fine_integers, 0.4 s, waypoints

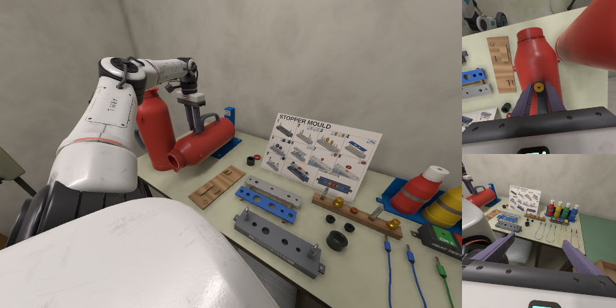R 164 -332 458, 71 46 -53, 52 -85 -4, 128. L 377 714 223, 0 0 -100, -29 96 0, 34. Base. Head 54 35. Camera 122 71 546, 48 66 -57, 81 -59 0
16447,-33194,45811,-24299,-6529,-13247,12800,37737,71448,22263,-4650,31051,-22,3399,0,0,0,9434,6116

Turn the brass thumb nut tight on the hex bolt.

16471,-33204,45803,-24299,-6532,-13245,12800,37782,71496,22328,-4291,31085,-45,2099,-8,-5,1,9408,6113
